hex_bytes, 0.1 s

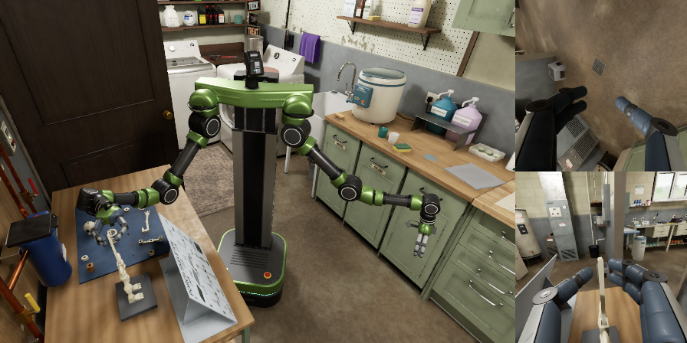R -474 738 691, 38 7 -92, -92 -3 -38, 21, tips 0 -20 145, 12 18 146, -12 18 147. L 759 1041 913, -26 78 -57, 55 60 57, 40, tips 0 29 146, 12 -28 147, -12 -28 147. Base. Camera 1069, 1 55 83, 100 -2 0

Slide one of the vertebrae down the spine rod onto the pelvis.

7FB8097A4800800800D52800800800800800800800800800800800800800800800AEB800800800800800800800800800800800800
